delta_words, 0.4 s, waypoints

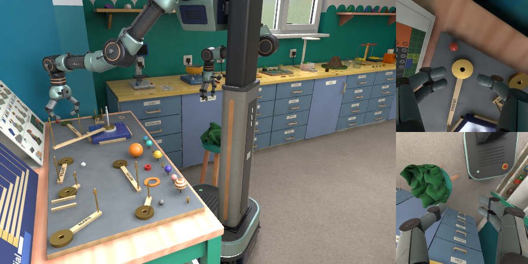R 65 431 1548, 1 100 3, -59 3 -80, 59, tips 0 -39 146, 12 38 146, -12 38 146. L -591 426 1166, 0 100 0, 65 0 76, 50, tips 0 34 131, 12 -34 133, -12 -33 132. Base. Camera 477, 0 39 92, 100 -1 0

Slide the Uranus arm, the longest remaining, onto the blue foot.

R right 0 open 1t500500500i500501500m500501500 L down 32 away 1 ccw 1 open 1t500501501i500500500m500500500 B500500500
